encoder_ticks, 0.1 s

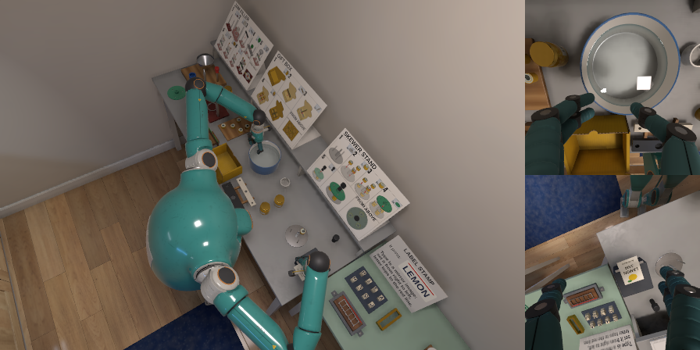R joints 70 76 -35 126 101 -106 -23, 360 -252 1032, 1 0 -100, 0 100 0, 126, tips 0 -75 146, 12 74 147, -12 74 147. L joints 64 112 -72 122 -81 65 -50, 317 449 917, 0 -1 -100, 24 -97 1, 49, tips 0 34 145, 12 -33 147, -12 -33 147. Torso joints 470. Base. Camera 54 -447 2280, 17 46 -87, 97 -21 7
2847,2910,1646,3484,3193,847,1790,126,0,-75,146,12,74,147,-12,74,147,2781,3323,1232,3438,1125,2782,1480,49,0,34,145,12,-33,147,-12,-33,147,470,0,0,2048

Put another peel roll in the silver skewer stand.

2848,2910,1646,3485,3192,846,1791,126,0,-75,146,12,74,147,-12,74,147,2741,3392,1198,3371,1184,2734,1318,50,0,34,145,12,-33,147,-12,-33,146,470,0,0,2048
